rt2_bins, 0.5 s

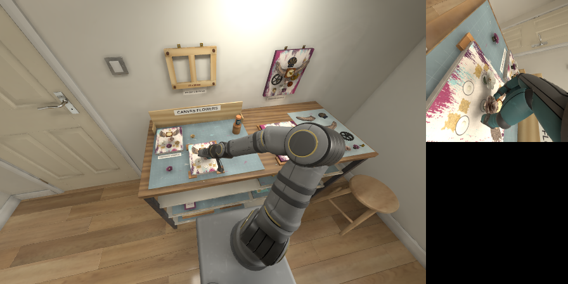R 463 105 871, 41 -16 -90, 39 92 1, 22, tips 13 15 105, 13 63 106, 5 36 61. Base. Camera 17 145 1493, 65 -11 -75, -17 -99 0

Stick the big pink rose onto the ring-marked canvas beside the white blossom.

0 128 128 126 128 128 128 163 128 123 128 128 133 128 128 128 128 128 128 128
